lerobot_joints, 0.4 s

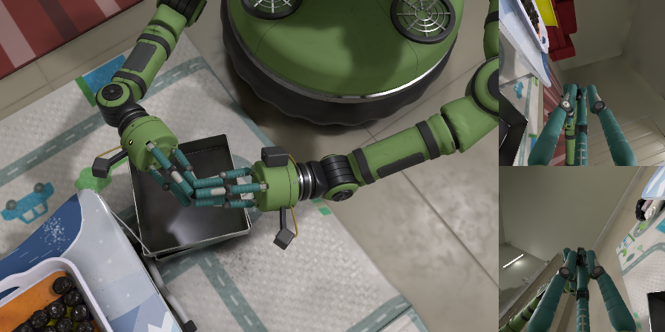R joints 14 24 8 87 117 -57 133, 579 -221 351, 63 75 21, 71 -45 -55, 19. L joints 74 7 -107 65 -110 -37 118, 580 -199 364, 33 -92 22, 19 29 94, 20. Torso joints 63. Camera 720 -103 1009, -29 -5 -96, -18 98 1
{"right_j1.pos": 13.8, "right_j2.pos": 24.1, "right_j3.pos": 7.7, "right_j4.pos": 87.2, "right_j5.pos": 116.9, "right_j6.pos": -56.5, "right_j7.pos": 133.5, "right_grip.pos": 19, "left_j1.pos": 74.0, "left_j2.pos": 6.6, "left_j3.pos": -107.1, "left_j4.pos": 64.5, "left_j5.pos": -110.4, "left_j6.pos": -36.9, "left_j7.pos": 118.5, "left_grip.pos": 20, "t1.pos": 62.9}

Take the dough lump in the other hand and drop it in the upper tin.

{"right_j1.pos": 13.7, "right_j2.pos": 24.1, "right_j3.pos": 7.7, "right_j4.pos": 87.2, "right_j5.pos": 116.9, "right_j6.pos": -56.5, "right_j7.pos": 133.5, "right_grip.pos": 29, "left_j1.pos": 74.0, "left_j2.pos": 6.7, "left_j3.pos": -107.0, "left_j4.pos": 64.5, "left_j5.pos": -110.4, "left_j6.pos": -36.8, "left_j7.pos": 118.5, "left_grip.pos": 19, "t1.pos": 62.9}
